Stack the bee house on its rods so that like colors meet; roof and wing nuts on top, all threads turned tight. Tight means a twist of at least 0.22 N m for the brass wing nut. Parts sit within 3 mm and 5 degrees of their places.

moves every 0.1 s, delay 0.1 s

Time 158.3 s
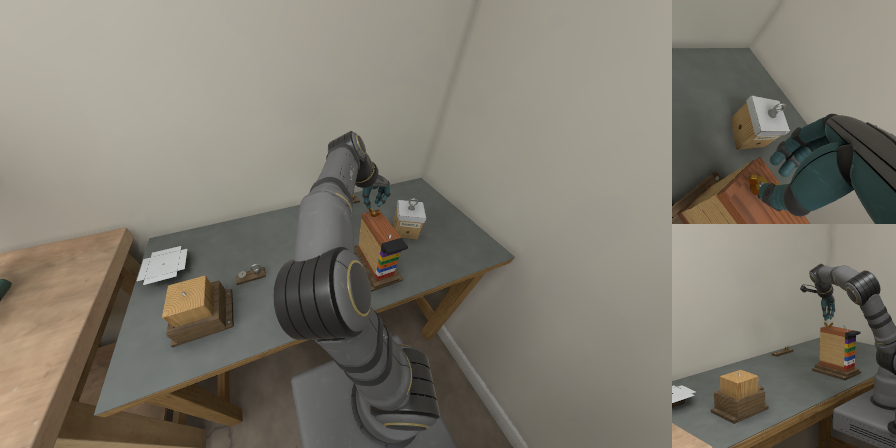C543 R523597378500600501575500566019t513524604i520555605m505554605e498550280

R500506499499424500500
R500505499499424500500m500501500
R501503499500425500500
R502501499501424500500
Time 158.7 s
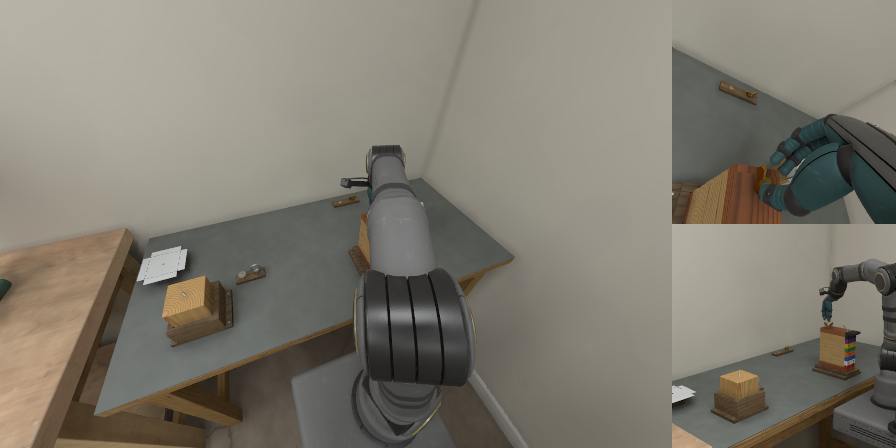C543 R523598377499600498504502600019t513523604i520555605m505556605e515546274

R503500500502424500500
R503499500502423500500
R503499501501423501500
R503499501501423501500e547516556
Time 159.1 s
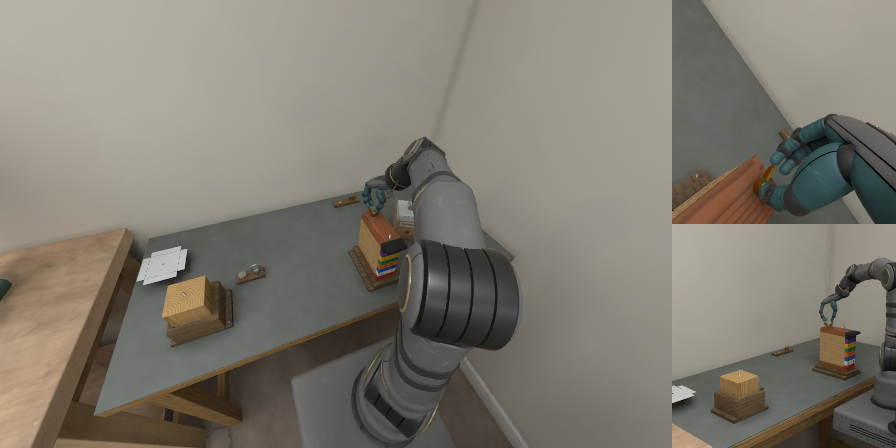C543 R523598376501600499430501571019t513523604i520555605m505556605e527546285

R503500501501423501500
R504499500501424501500
R504504500500436501500
R503513500
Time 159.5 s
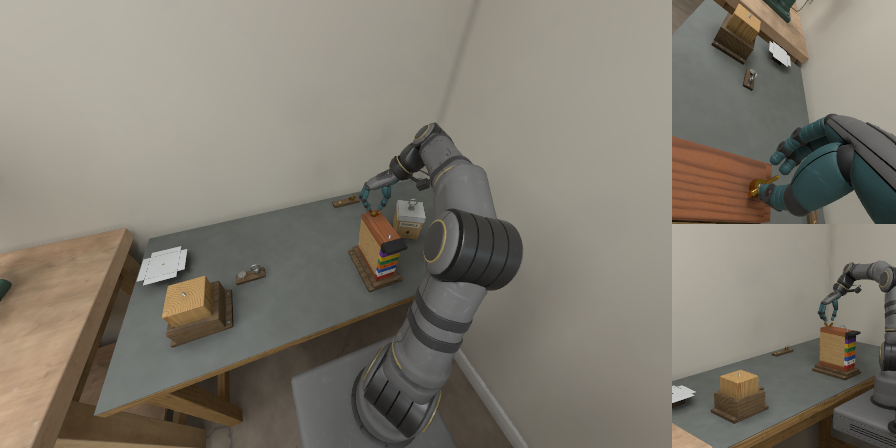C543 R524599376500600500400500491019t513523604i520555605m505556605e540554303

R501518500499493500500
R499515499500526500500
R498508499500550500500
R498502500500563500500
